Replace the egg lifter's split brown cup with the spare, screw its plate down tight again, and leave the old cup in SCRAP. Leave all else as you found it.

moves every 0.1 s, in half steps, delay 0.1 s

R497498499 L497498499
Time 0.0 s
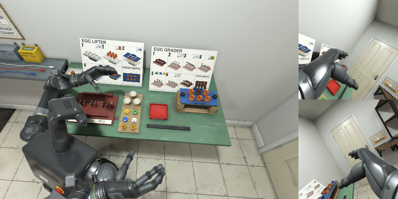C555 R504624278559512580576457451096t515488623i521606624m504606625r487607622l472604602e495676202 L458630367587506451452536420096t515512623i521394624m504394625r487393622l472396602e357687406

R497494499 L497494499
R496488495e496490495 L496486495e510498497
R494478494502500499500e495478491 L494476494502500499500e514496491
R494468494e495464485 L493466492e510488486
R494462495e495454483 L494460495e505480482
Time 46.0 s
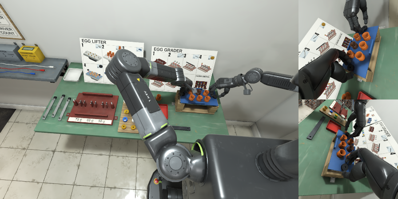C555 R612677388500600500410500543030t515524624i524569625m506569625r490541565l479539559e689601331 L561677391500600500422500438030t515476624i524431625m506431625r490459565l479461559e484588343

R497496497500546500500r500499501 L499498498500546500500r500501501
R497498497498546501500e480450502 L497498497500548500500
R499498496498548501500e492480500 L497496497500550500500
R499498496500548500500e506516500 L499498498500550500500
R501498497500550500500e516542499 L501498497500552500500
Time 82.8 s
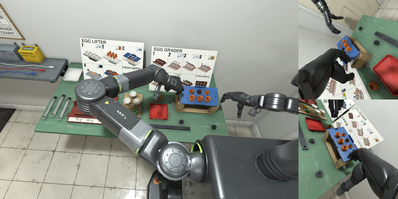C555 R620671362495600508445491583096t515475615i521589625m504590625r488595622l473598606e708611308 L542666384506591541401500514040t515480624i524426626m507425625r490460566l478461560e457604324

Ri500494500m500495500r500496500l500495502
Ri500494500m500495500r500496500l500494502
Ri500495500m500495500r500496500l499494501
Ri500495500m500495500r500496500l499496500
Ri500495500m500495500r500495500l499499499
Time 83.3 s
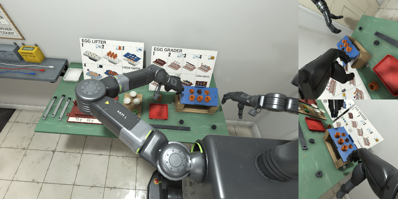C555 R620671362495600508445491583096t515469611i521581625m504583625r488590622l473586610e708611308 L542666384506591541401500514040t515480624i524426626m507425625r490460566l478461560e457604324

Rt500499500i500495500m500495500r500495500l499502499
Ri500495500m500495500r500495500l499503498
Ri500495500m500495500r500495500l499504498
Ri500496500m500495500r500495500l499508498
Ri500496500m500495500r500495500
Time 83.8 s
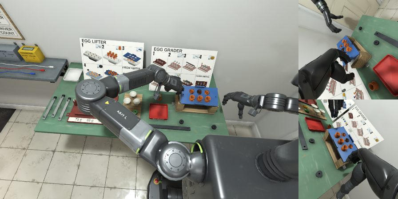C555 R620671362495600508445491583091t515468611i521573625m504575625r488582622l473582611e708611308 L542666384506591541401500514040t515480624i524426626m507425625r490460566l478461560e457604324

Ri500496500m500495500r500495500
Ri500496500m500495500r500495500
Ri500496500m500495500r500495500
Ri500496500m500495500r500495500
Ri500496500m500495500r500495500
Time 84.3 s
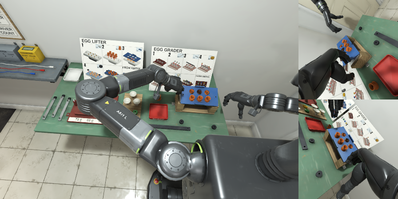C555 R620671362495600508445491583084t515468611i521567625m504567625r488574622l472590609e708611308 L542666384506591541401500514040t515480624i524426626m507425625r490460566l478461560e457604324

Ri500496500m500495500r500495500
Ri500496500m500495500r500495500
Ri500496500m500495500r500495500
Ri500495500m500495500r500495500
Ri500495500m500495500r500495500
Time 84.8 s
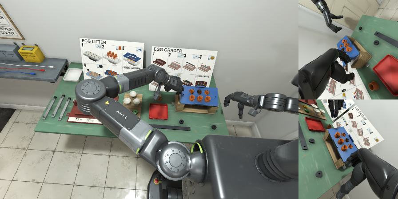C555 R620671362495600508445491583077t515468611i521560625m504559625r488566622l472590609e708611308 L542666384506591541401500514040t515480624i524426626m507425625r490460566l478461560e457604324

Ri500495500m500495500r500494500
Ri500495500m500495500r500494500
Ri500495500m500496500r500494500
Rt500502501i500499500m500499500r500493500l500501500
Rt500506504i500498499m500499499r500493500
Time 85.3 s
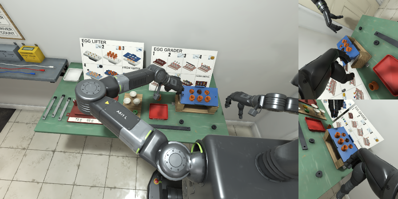C555 R620671362495600508445491583070t515468611i521553626m504552626r488557622l472590609e708611308 L542666384506591541401500514040t515480624i524426626m507425625r490460566l478461560e457604324

Rt500505503i500498500m500499500r500496500l500496500
Rt500505503r500497499l500496500
Rt500504502l500497500
Rt500505503l500501499
Rt500504503l500503498
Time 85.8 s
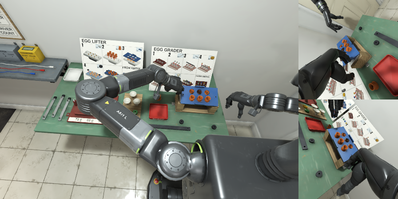C555 R620671362495600508445491583060t515476616i521551626m504551626r488551621l473583611e708611308 L542666384506591541401500514040t515480624i524426626m507425625r490460566l478461560e457604324

Rt500503502l500503498
Rt500502501l500508498
Rt500503501
hold
hold
hold
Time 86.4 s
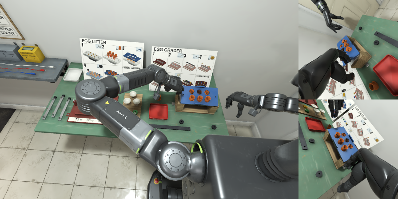C555 R620671362495600508445491583054t515482619i521551626m504551626r488551621l472590609e708611308 L542666384506591541401500514040t515480624i524426626m507425625r490460566l478461560e457604324

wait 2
Rt500498499i500498499m500499499
Rt500496498i501500500m499500500l500499500
Rt500500501l500496500
Rt500501501i500501500l500496500
Rl500495500
Rt500502500l500495500
Rt500501500l500495500
Rl500495500
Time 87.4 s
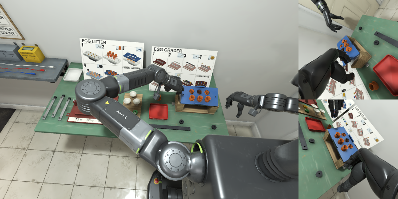C555 R620671362495600508445491583054t515482619i521550625m503550626r488551621l472580609e708611308 L542666384506591541401500514040t515480624i524426626m507425625r490460566l478461560e457604324

Rl500495500
Rl500495500
Rl500495500
Rt500498499m501499499l500492500
Rt500502500i500498499m501498499l500488500
Rt500506502i500496499m501497499l501484500
Rt500506502m500498499l501484500
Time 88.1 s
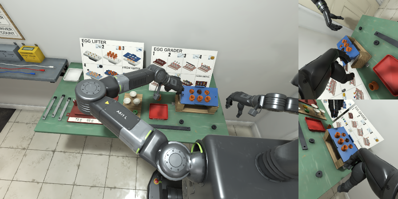C555 R620671362495600508445491583052t515482619i521549624m504549625r488551621l472566609e708611308 L542666384506591541401500514040t515480624i524426626m507425625r490460566l478461560e457604324

Ri500498499
hold
hold
hold
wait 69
R490496503503504501500t501500500i500501500m500501500r500501501l499501500
